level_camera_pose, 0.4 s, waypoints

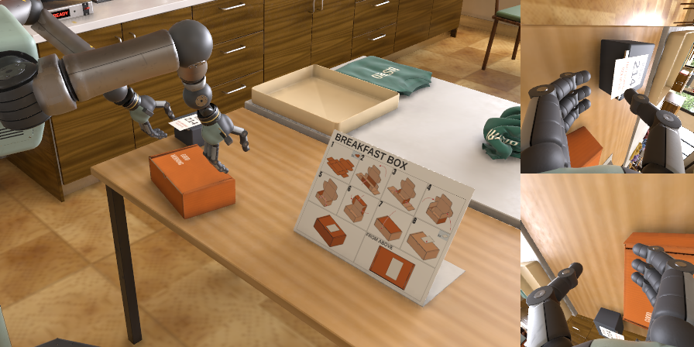R -78 857 1551, 37 90 22, -78 43 -46, 69, tips 0 -44 145, 23 43 147, 0 42 147, -23 43 147. L -320 914 1878, 55 71 44, 55 -70 45, 46, tips 0 33 145, 23 -31 147, 0 -31 147, -23 -31 147. Base. Camera 1011, 0 51 86, 100 0 0
R481714638537590522422543454069t500500500i500500500m500500500r500500500 L420729719555571544555430545046t500500500i500500500m500500500r500500500 B500500500

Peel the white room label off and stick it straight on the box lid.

R481714638537590522422543454070 L427732726555571543556430545029t500492500i500509500m500510500r500509500
